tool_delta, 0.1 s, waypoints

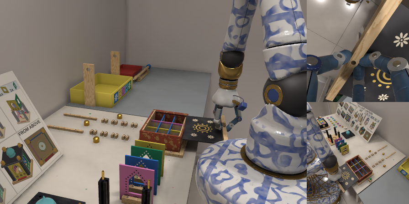R 260 419 859, 1 100 0, -98 1 19, 9, tips 0 -18 145, 7 6 142, -7 6 142. Base. Camera 1273, 2 36 93, 100 -4 0

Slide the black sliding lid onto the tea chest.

R506508498500500503491t500521488i499487496m500487496 B500501500
